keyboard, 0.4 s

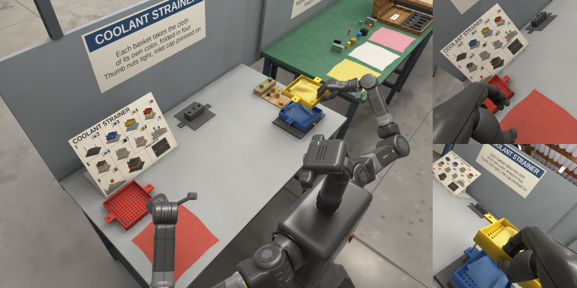R 505 982 1153, -38 92 11, -83 -40 40, 0, tips 16 42 123, 21 56 125, 4 51 124, -12 47 121, -28 51 109. L -179 1026 565, 7 100 5, 53 0 -85, 42, tips 15 -18 124, 24 -75 125, 6 -76 125, -10 -41 66, -21 -39 60. Base. Camera 1188, 0 75 66, 100 0 0

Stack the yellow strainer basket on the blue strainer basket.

R> d5 f12 w5
